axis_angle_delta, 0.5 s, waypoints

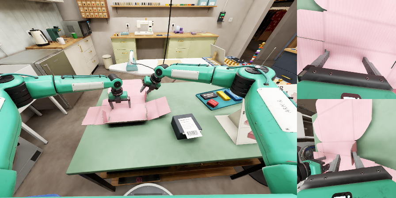R 706 22 92, 18 52 -84, 21 -85 -48, 41. L 630 188 15, 0 0 -100, 9 -100 0, 109. Base. Head -1 41. Camera 138 -1 523, 75 -1 -66, -1 -100 0

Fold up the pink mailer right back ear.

right position: 0.7 5.0 -3.2; rotation: -0.94 0.20 -0.26 8.9; gripper: 1.3
left position: 0.0 0.1 -0.9; rotation: 0.92 0.18 0.36 0.6; gripper: 11.0
base: 0.0 0.0 0.0
